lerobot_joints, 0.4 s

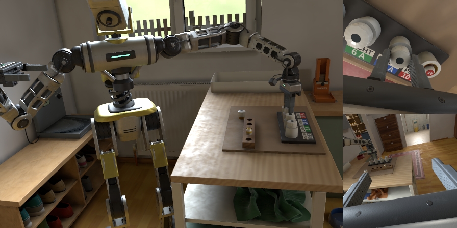R joints 3 45 48 119 -49 88 -33, 314 -298 388, 37 93 -7, 93 -37 -1, 110. L joints 17 97 -43 69 -74 68 -128, 287 662 83, 0 0 -100, -98 18 0, 35. Torso joints 396. Base. Camera 1417 -118 599, -91 21 -36, 26 96 -9
{"right_j1.pos": 2.9, "right_j2.pos": 45.1, "right_j3.pos": 47.5, "right_j4.pos": 119.3, "right_j5.pos": -48.8, "right_j6.pos": 87.6, "right_j7.pos": -32.8, "right_grip.pos": 100, "left_j1.pos": 16.6, "left_j2.pos": 96.7, "left_j3.pos": -43.2, "left_j4.pos": 68.9, "left_j5.pos": -73.6, "left_j6.pos": 68.2, "left_j7.pos": -128.4, "left_grip.pos": 31, "t1.pos": 396.4, "forward.pos": 0.0, "left.pos": 0.0, "turn_left.pos": 0.0}

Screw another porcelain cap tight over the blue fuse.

{"right_j1.pos": 2.9, "right_j2.pos": 45.0, "right_j3.pos": 47.5, "right_j4.pos": 119.3, "right_j5.pos": -48.8, "right_j6.pos": 87.6, "right_j7.pos": -32.8, "right_grip.pos": 100, "left_j1.pos": 16.6, "left_j2.pos": 96.6, "left_j3.pos": -43.2, "left_j4.pos": 68.7, "left_j5.pos": -73.7, "left_j6.pos": 68.3, "left_j7.pos": -129.4, "left_grip.pos": 45, "t1.pos": 396.5, "forward.pos": 0.0, "left.pos": 0.0, "turn_left.pos": 0.0}
